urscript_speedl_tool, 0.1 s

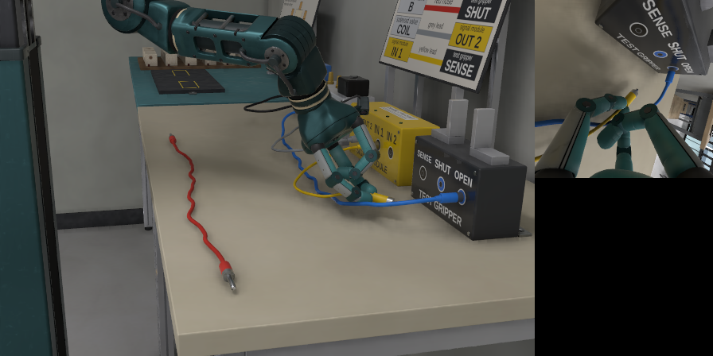R 154 290 889, 55 75 -37, 3 -46 -89, 11, tips 0 -4 146, -19 -11 99, -14 8 152. Base. Camera 1145, 0 29 96, 100 -1 0

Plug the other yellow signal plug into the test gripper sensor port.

speedl(in_tool([0.009, -0.009, -0.044, 0.33, 0.31, -0.51]), a=5)
rq_move(255)
set_thumb([0.000, 0.000, 0.000])
set_index([0.000, 0.000, 0.000])
set_middle([0.000, 0.000, 0.000])
set_base([0.000, 0.000, 0.00])
